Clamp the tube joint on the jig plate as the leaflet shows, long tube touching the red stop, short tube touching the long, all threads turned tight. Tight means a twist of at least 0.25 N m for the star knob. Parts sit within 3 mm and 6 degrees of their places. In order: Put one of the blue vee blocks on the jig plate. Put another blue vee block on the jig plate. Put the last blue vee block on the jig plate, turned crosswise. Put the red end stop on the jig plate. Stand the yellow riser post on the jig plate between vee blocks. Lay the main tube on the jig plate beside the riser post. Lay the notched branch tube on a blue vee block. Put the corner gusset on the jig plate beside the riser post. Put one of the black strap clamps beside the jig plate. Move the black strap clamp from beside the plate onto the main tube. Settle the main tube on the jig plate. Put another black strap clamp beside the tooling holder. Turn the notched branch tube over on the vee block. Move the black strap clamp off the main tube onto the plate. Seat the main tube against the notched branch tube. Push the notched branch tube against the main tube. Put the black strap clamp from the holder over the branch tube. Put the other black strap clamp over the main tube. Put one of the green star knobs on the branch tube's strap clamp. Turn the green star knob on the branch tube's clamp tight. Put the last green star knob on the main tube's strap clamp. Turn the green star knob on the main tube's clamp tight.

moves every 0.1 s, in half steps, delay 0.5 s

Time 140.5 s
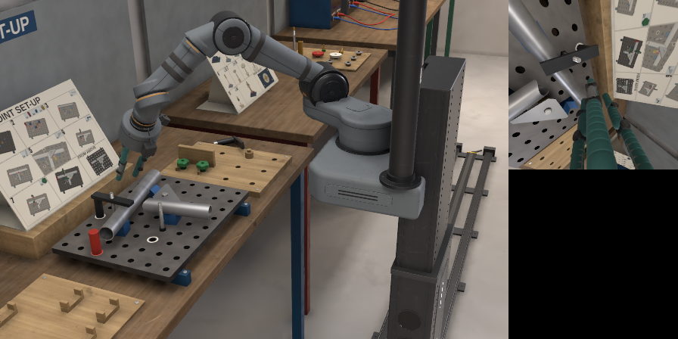C527 R410691642465584541406468485032e484597626

R563504591520514492500
R563504591519512493500
R561506592518510495500
R562506590514508497500
R561506588512508498500
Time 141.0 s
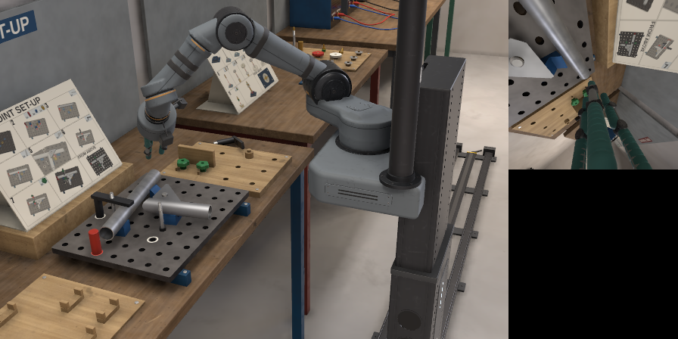C527 R426690667481576563402482491030e485597631

R561508588511508499500
R558510587507506501500e530512550
R559512589506506503500
R560512590505506504500
R558512587503504505500
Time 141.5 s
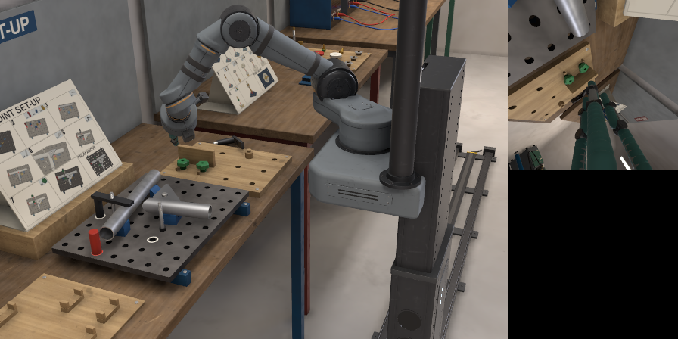C527 R442691691489566574401486498030e489598641

R557514585501502506500
R557518585498502510500
R557524585497500511500
R555536580494500510500
R550548575492500511500
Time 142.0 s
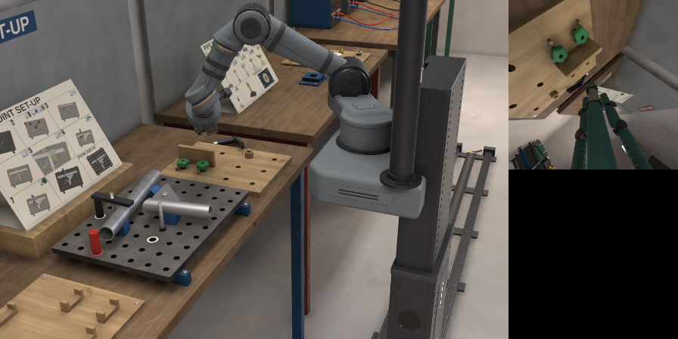C527 R457694716491562578401483502030e498600655

R547552575493498513500
R546554571493498513500
R535550563492498511500
R518544552
R503532537497498504500
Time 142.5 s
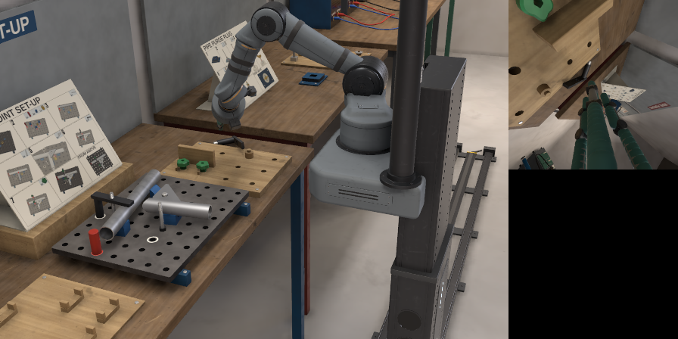C527 R472702738487564576403475504030e510604672

R496520522
R497508511
R497502504
hold
hold
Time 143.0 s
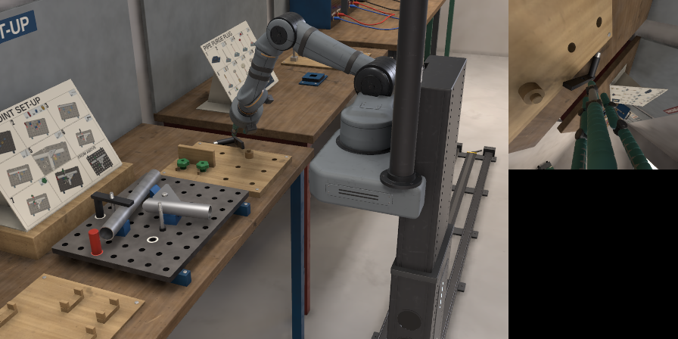C527 R479715753481567572405468505030e519615684

hold
R497510511
R492520524
R489530535
R486534539
R489530535
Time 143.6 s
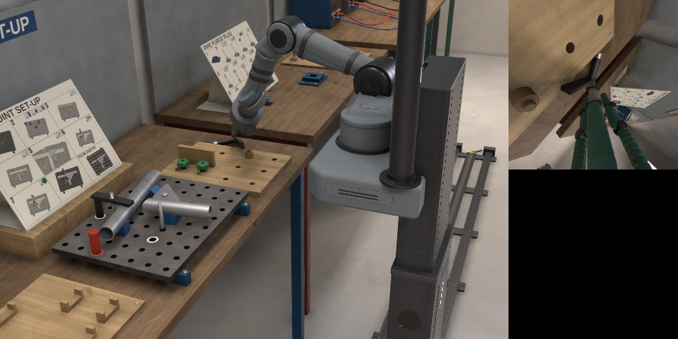C527 R479716755481567572405468505030e519616685

R491524527
R494518519
R496514513
hold
R499502503
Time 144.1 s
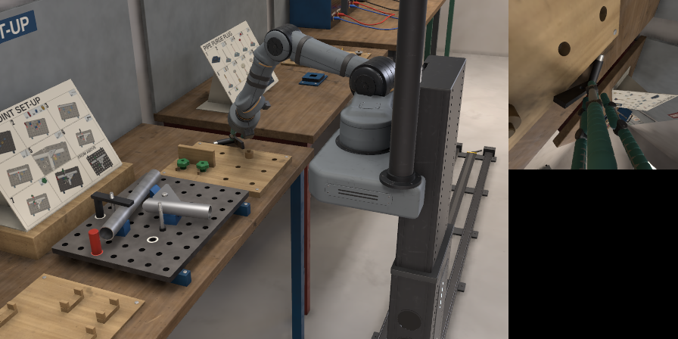C527 R476723763481567572405468505030e517624691

hold
R500500500498500501470
hold
R500500500500500500500
hold
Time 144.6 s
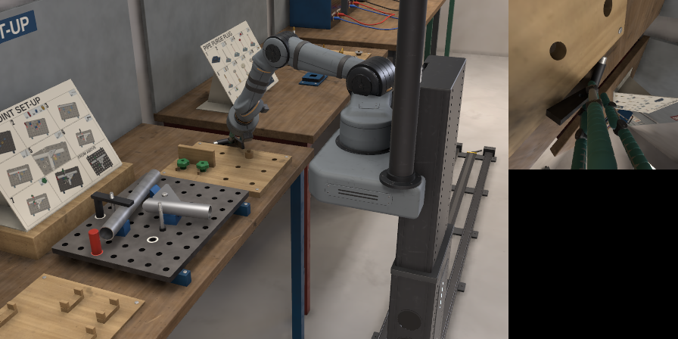C527 R475727767481567572405468505030e516628693

hold
hold
R500498500
hold
R500496500
R500484500
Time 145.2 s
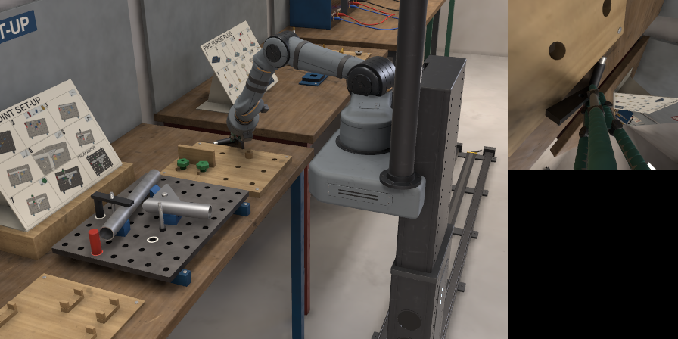C527 R475727767481567572406468505013e516628693

R500472500
R500466500
R501470497
R499480498
R500492500
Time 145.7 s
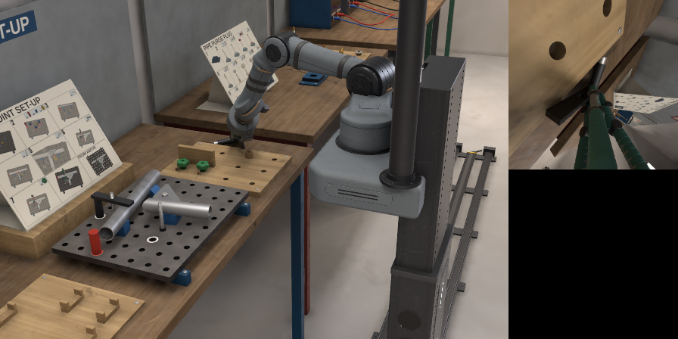C527 R475726767481567572405468505013e516627693

hold
R500498500501500502500
hold
hold
R502480499498500501500
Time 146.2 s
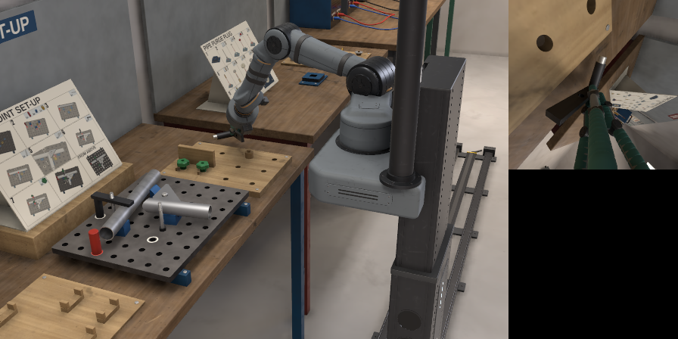C527 R475720766481567571405468505013e517622692

R506464495496504505500
R519454484482514514500
R533454472467524524500
R535458464459530530500
R533464456458532533500
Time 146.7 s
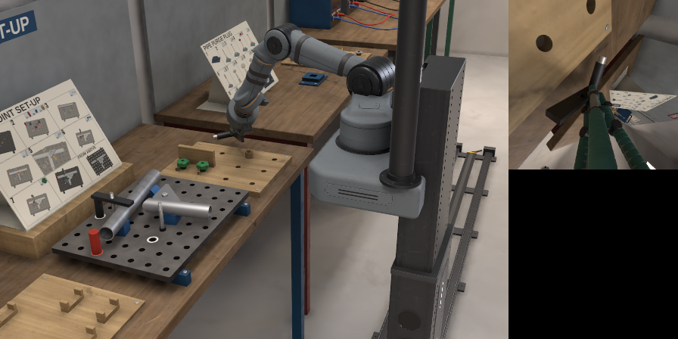C527 R475719766480567571406467505013e518621692

R526472446457532531500
R523480441458532528500
R517488442463530524500
R515494445465526520500
R512498444467524519500
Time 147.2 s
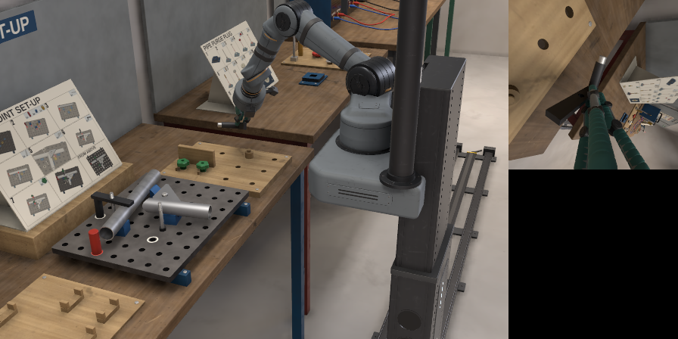C527 R482708759478581555418454534013e526603692

R510502436466526517500
R513506428465526516500
R513508417460528514500
R511510409454530515500
R509512399450534517500
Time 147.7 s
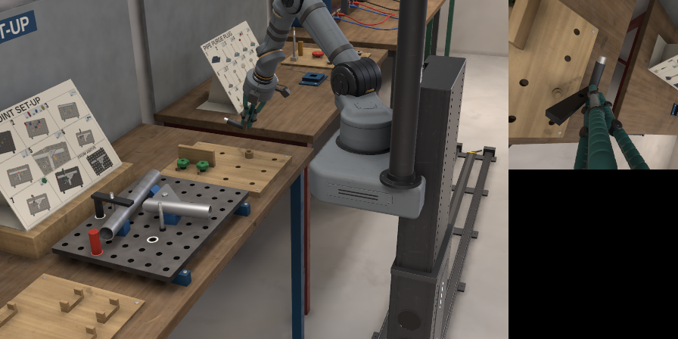C527 R487705745470590532441456568013e528589693

R505506396450534517500
R500500396449532515500
R497496398448532513500
R493494400448534513500
R491492404448534513500
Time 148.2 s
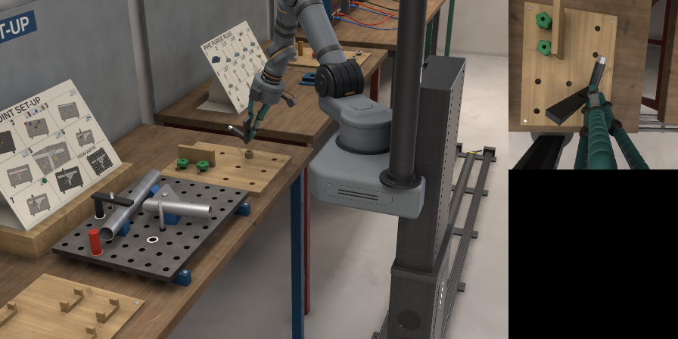C527 R490707723463593507469481593013e530586693

R485488411448532513500
R479488421447532511500
R474488432447532511500
R472488440448532513500
R471486448448534513500
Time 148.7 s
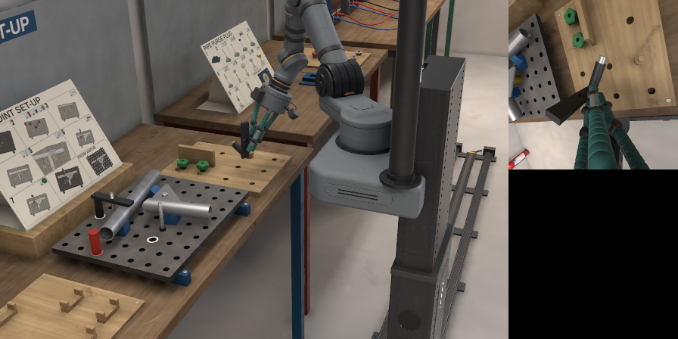C527 R488707697450584479499523597013e532588695

R470486450450534512500
R470486455447532511500
R471488457447530511500
R474488457447530511500
R476486458447530511500
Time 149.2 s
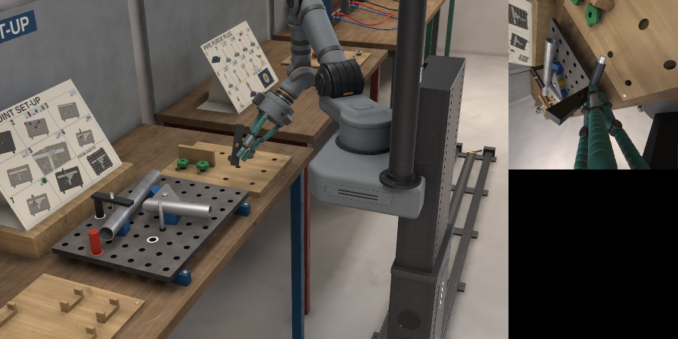C527 R482704679434564462522565573013e533597704

R476484463445528511500
R476484467446528512500
R477484473446528512500
R480482479448530513500
R482482491451530514500
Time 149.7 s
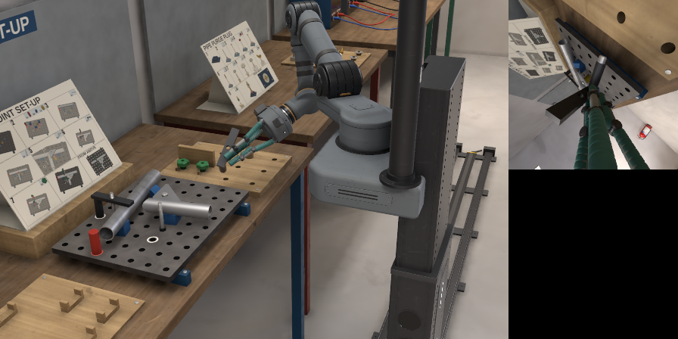C527 R474701668417538459529592526013e532615713

R483484506453532518500
R486494516461528516500
R490510516472522512500
R496520509484514508500
R499524503
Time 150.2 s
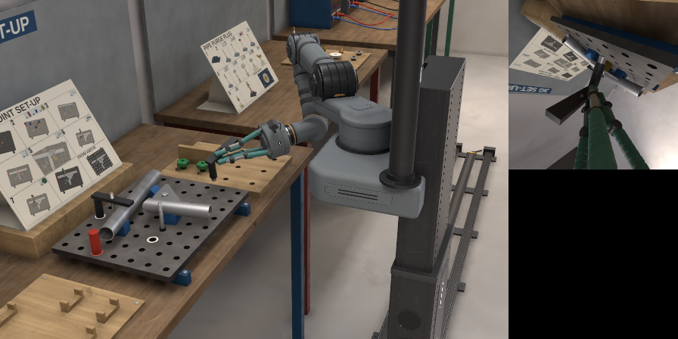C527 R468697662405511471519594473013e533639716

R500520500
hold
hold
hold
hold
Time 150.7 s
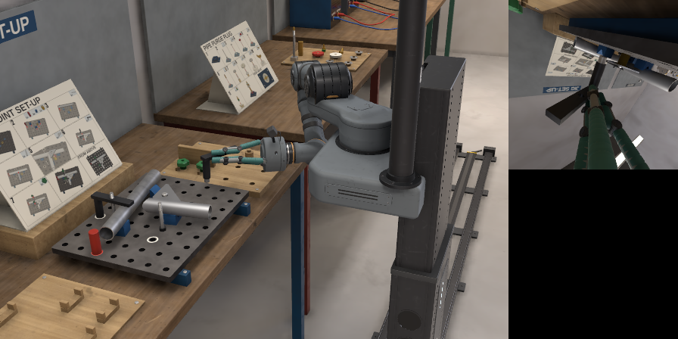C527 R466700665401497487504587450013e535657712

hold
R498506501503502501500
R495512503
R496514502503502501500
R498512501
R500508500
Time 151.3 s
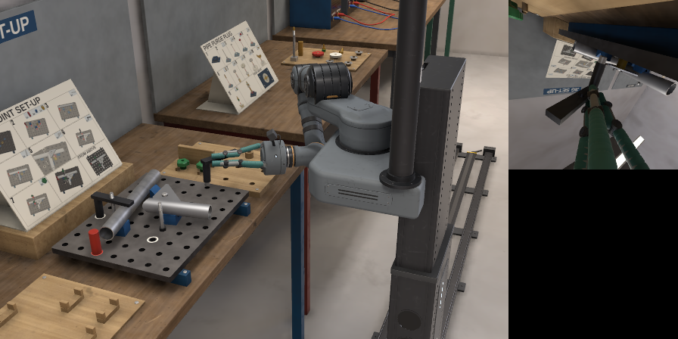C527 R466702665401497487504587450013e535657712

hold
R498506501
hold
hold
hold
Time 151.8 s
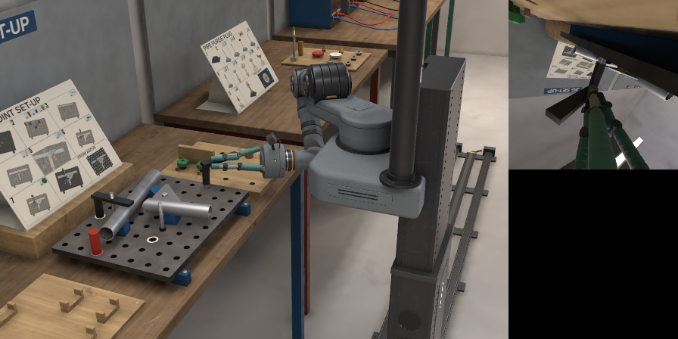C527 R465704666401496488502588452013e534660711

R496506502
R496506500
R497506499
R499506498
R500506500
R499506503
hold
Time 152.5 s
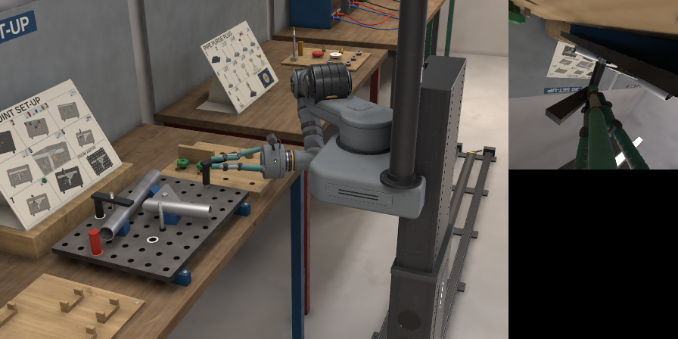C527 R465704666401496488502588452013e534660711

R496506502
hold
hold
R497506499
hold
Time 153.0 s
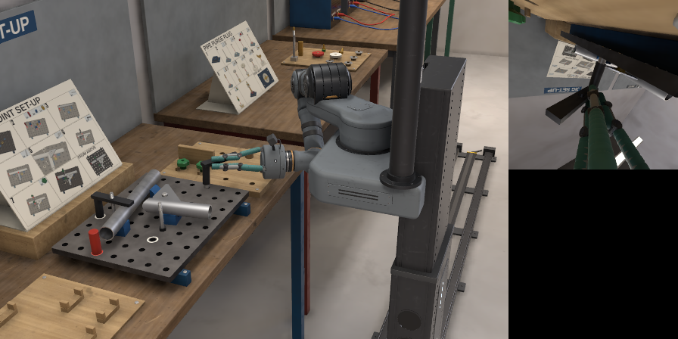C527 R465704666401496488502588452013e535660711

R498506501
hold
hold
R498500501
R498496501
R498492501
R500488500
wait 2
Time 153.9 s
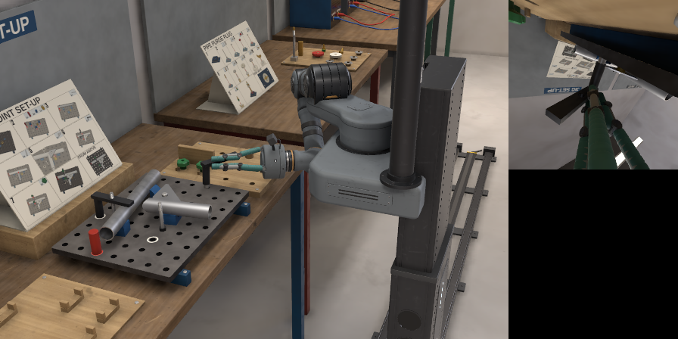C527 R465704666401496488502588452013e535660711

hold
hold
hold
R502502499
R501506497502502499500
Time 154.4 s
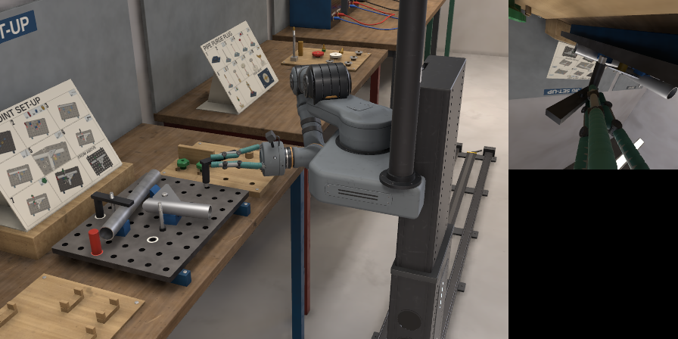C527 R465703666401498488504587452013e534658711

R500508500
R500508500
R500506500
hold
hold
hold
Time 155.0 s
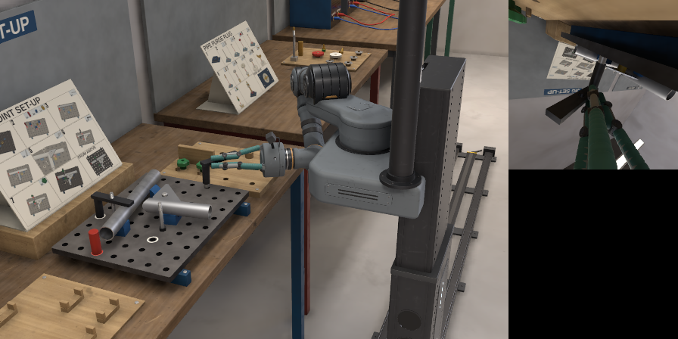C527 R465704666401498489504588452013e535659711

R496504502
R497504499
hold
R499504498
R500504500
R501504502
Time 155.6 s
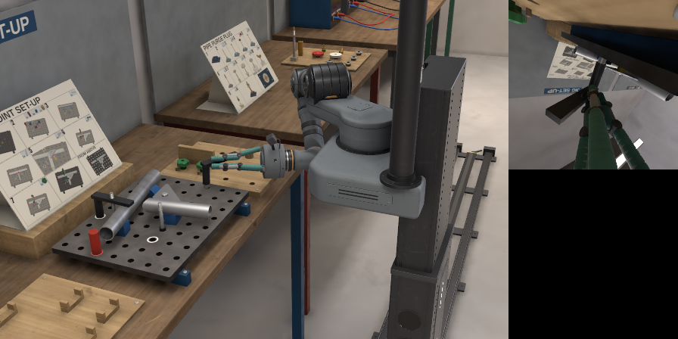C527 R465704666401497489502588452013e535660711

R499504503
hold
R496504502
hold
R498504501
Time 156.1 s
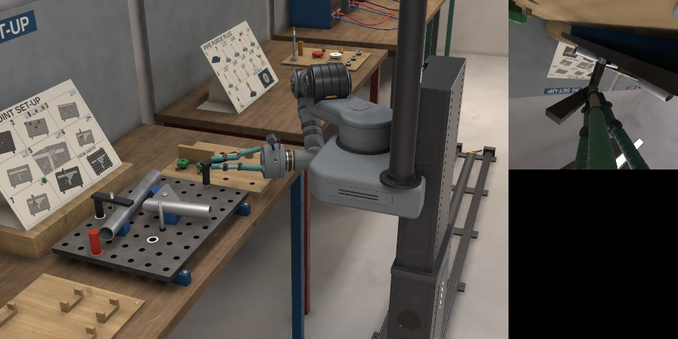C527 R465704666401497489502588452013e535660711

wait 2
R500500500
R500494500
R500490500
R500488500
hold
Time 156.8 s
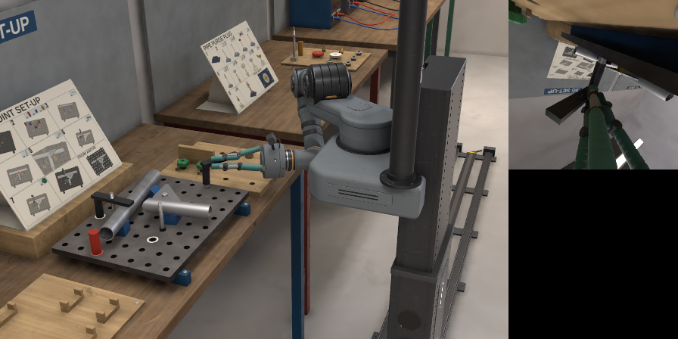C527 R465704666401497489503588452013e535660711

hold
hold
hold
hold
R497502499
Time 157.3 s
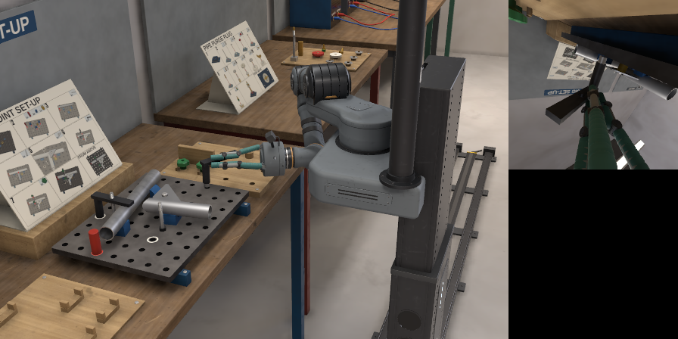C527 R465703666401499489504588452013e535658711

R496506500
R498510501
R500510500
hold
R500506500501500497500
hold
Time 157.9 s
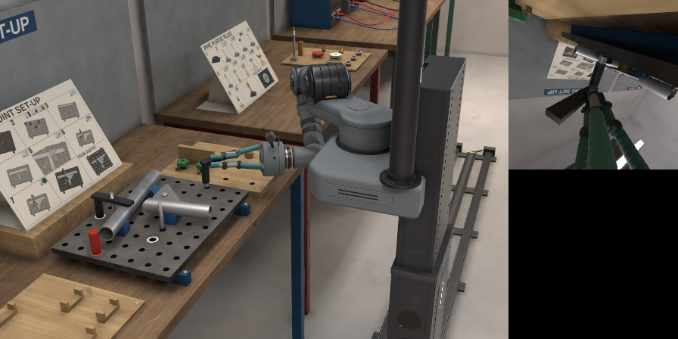C527 R464703666401498489504588452013e534659711

hold
R498504501
R496504502
R498504501
R499504498
R500504500
R503504501
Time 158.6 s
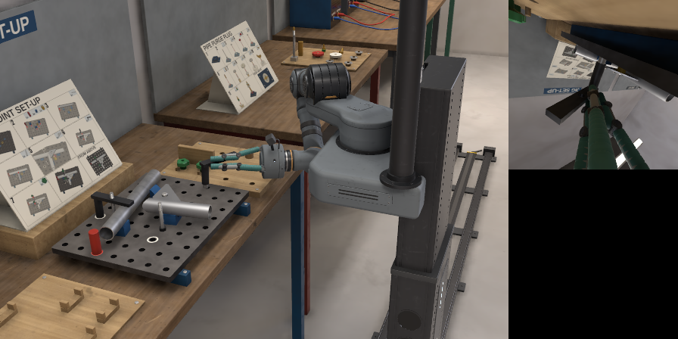C527 R465704666401496489502588453013e534660711

R501504502
R499504503
R497504504
R496504502
R498504501
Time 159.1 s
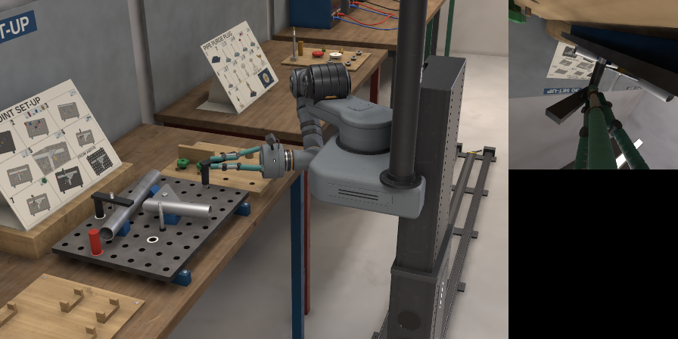C527 R465704666401497489502588453013e534660711

hold
hold
R500500500
R500494500
R500490500
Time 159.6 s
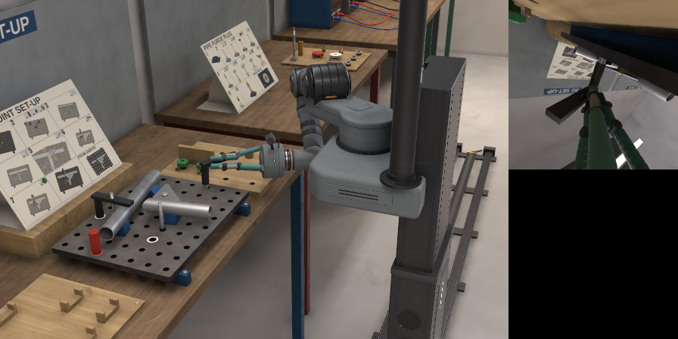C527 R465704666401497489503588452013e534660711

R500488500
R500490500
hold
hold
hold
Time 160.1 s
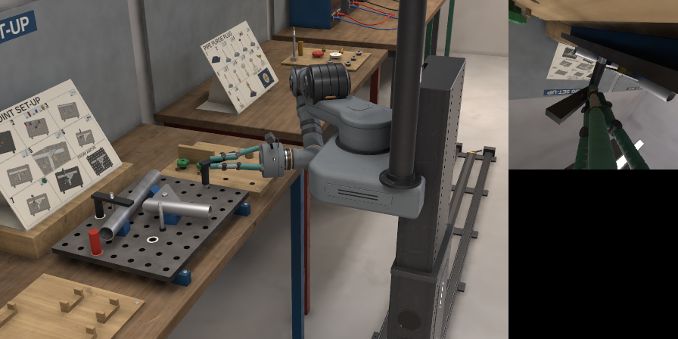C527 R464703666401499489504588452013e534658711

hold
R504504498
R508508498501500497500
R506510499
R504510498
hold
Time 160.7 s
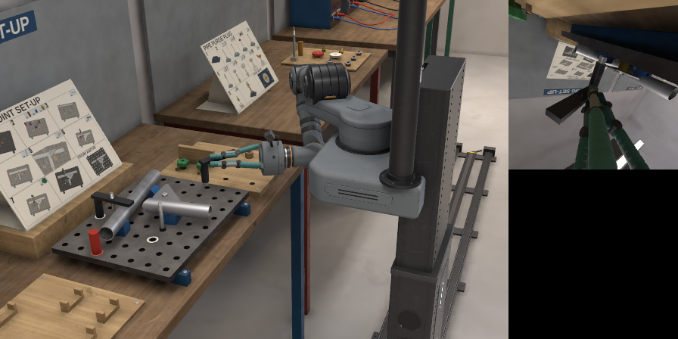C527 R464702666401498489504588452013e534657711

hold
R500498500
hold
hold
R500502500
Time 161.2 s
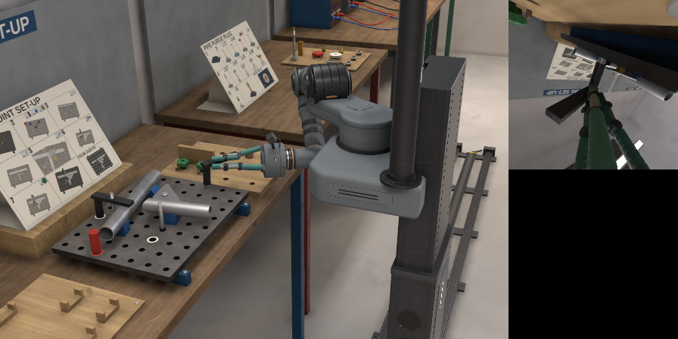C527 R465705665401499489505588452013e535660711

R500506500
R500508500
R500510500500500500517
hold
hold
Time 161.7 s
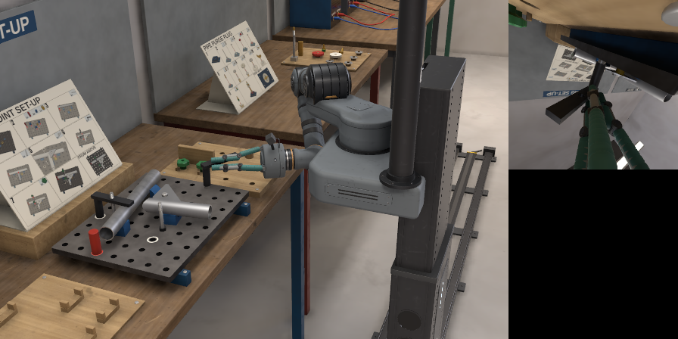C527 R465705665401500489505588453013e535659711

hold
hold
hold
hold
R515500499
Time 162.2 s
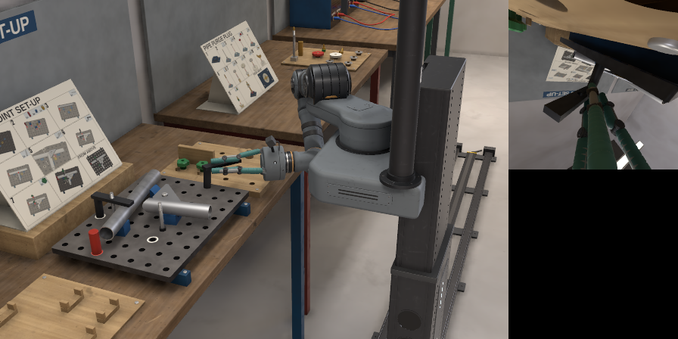C527 R465707665401500489505588452029e535661711

R532498497
R548488489500494500500
R549474481502488499500
R529450492507488496500
R504438512514490493500
R483462540528488485500
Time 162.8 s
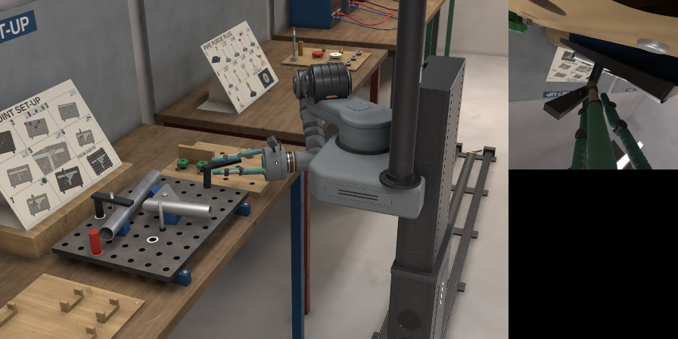C527 R468707665401500489505588452030e539662712

R472492564543486478507
R467500576551486476500
R462492576552488478524
R455470570551488481500
R450452564552490482527
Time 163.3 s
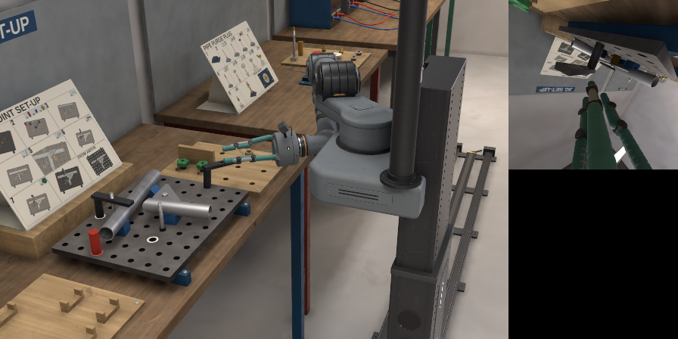C527 R474696667402508480515592464030e544643718

R445440555551492485500
R439434543549494486513
R429434519544494484500
R421436496539494484500
R418442472533496485500
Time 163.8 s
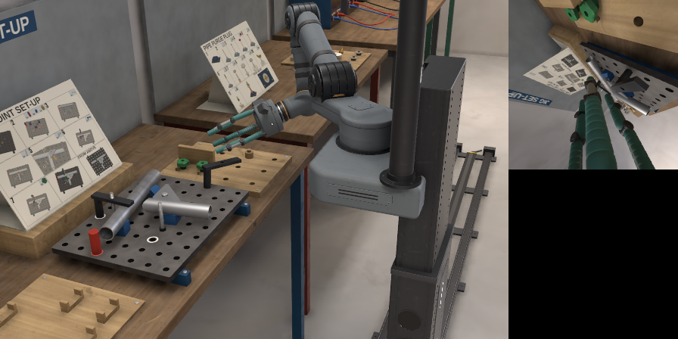C527 R463691686410537479536593512059e529604706

R422446454528496488500
R429450442522496491500
R435452435519498493500
R439452426515498494500
R446454417513498495500
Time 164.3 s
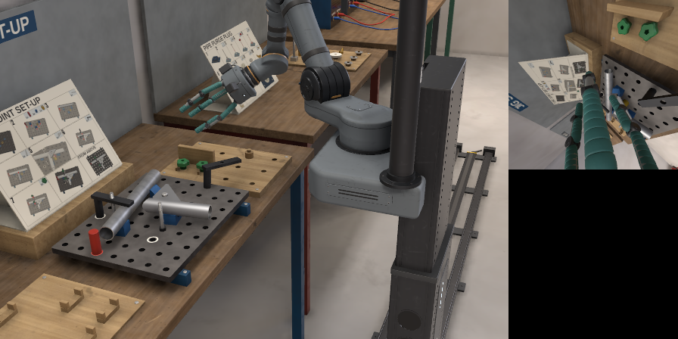C527 R443674689417556491546575548072e518579676

R455460413512498494500
R462468409510498493500
R470480403507500492500
R481494397504500491500
R492508394503502485500
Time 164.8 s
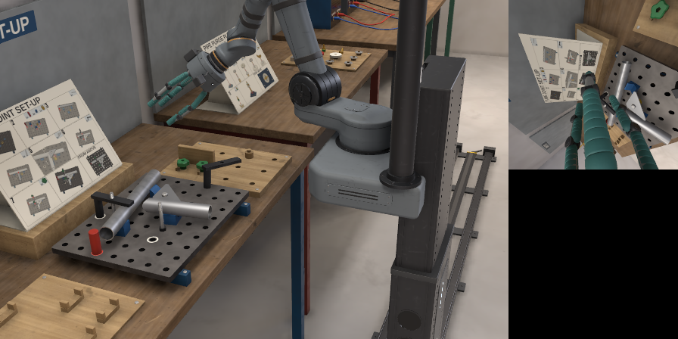C527 R426661670422562499549563561072e515569648

R505522396503504480500
R518536405504506478500e493502465
R531548412504508473500e485504479
R546554422505512470500e476504472
R560560429508514467500
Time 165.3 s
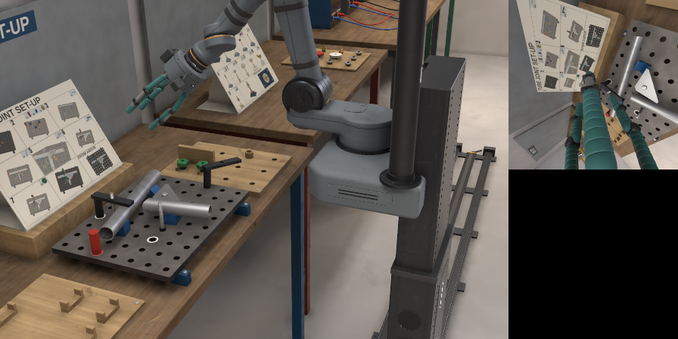C527 R420657643428570503555554564072e516567629

R566560432513520464500
R569558437519526463500
R562564446525532460500
R553570455529534460500
R549576459530536462500
